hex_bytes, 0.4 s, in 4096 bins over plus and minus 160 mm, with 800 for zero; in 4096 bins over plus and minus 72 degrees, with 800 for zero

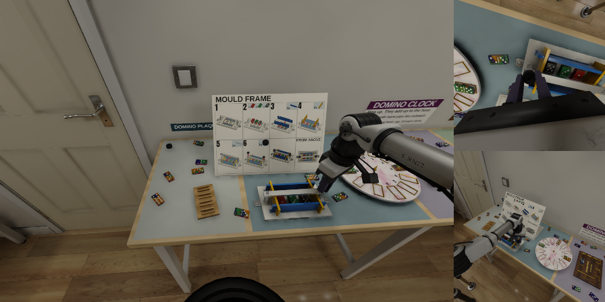R 312 461 354, 0 100 0, -85 0 -53, 24. Base. Head 6 41. Camera 1386, 0 66 75, 100 0 0

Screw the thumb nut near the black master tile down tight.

8067F68007FF7EE5FFA47800800800800800
